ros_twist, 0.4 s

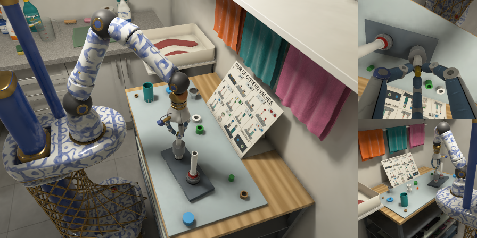R 425 -193 1040, 0 -1 -100, 11 99 -1, 20, tips 0 -18 146, 16 9 146, -16 9 146. Base. Camera 195 -873 1815, 23 68 -70, 95 -32 0

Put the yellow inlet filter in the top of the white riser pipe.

twist: {linear: {x: 0.000, y: 0.000, z: 0.024}, angular: {x: 0.00, y: 0.00, z: 0.00}}
gripper: {position: 0.020}
thumb: {thumb_x: 0.000, thumb_y: 0.000, thumb_z: 0.000}
index: {index_x: 0.000, index_y: 0.000, index_z: 0.000}
middle: {middle_x: 0.000, middle_y: 0.000, middle_z: 0.000}
cmd_vel: {linear: {x: 0.000, y: 0.000}, angular: {z: 0.000}}
